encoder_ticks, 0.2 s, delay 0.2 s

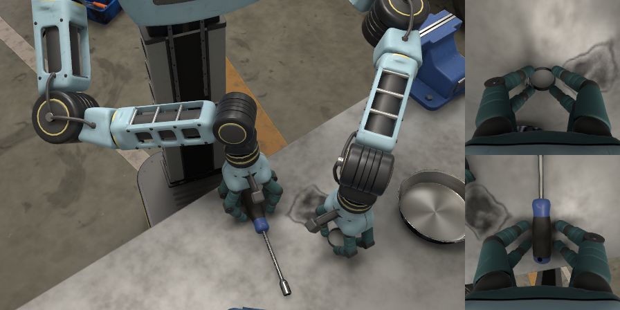R joints 46 19 -61 100 -137 94 -23, 464 -20 902, 19 11 -98, -5 -99 -12, 38, tips 19 -27 131, 19 27 131, -19 27 131, -19 -27 131. L joints 75 17 -86 57 -102 81 -130, 577 110 894, 0 0 -100, -99 -15 0, 24, tips 19 21 130, 19 -20 130, -19 -20 130, -19 19 130. Torso joints 746. Camera 903 -221 1726, -55 20 -81, 33 94 0
2572,2268,1349,3184,484,3120,1781,38,19,-27,131,19,27,131,-19,27,131,-19,-27,131,2899,2237,1066,2701,888,2975,569,24,19,21,130,19,-20,130,-19,-20,130,-19,19,130,746

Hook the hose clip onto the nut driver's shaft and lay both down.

2574,2265,1349,3176,485,3118,1778,9,19,-12,127,19,6,124,-19,6,124,-19,-6,124,2897,2235,1065,2698,888,2973,568,8,19,16,129,19,-12,128,-19,-12,128,-19,12,128,746
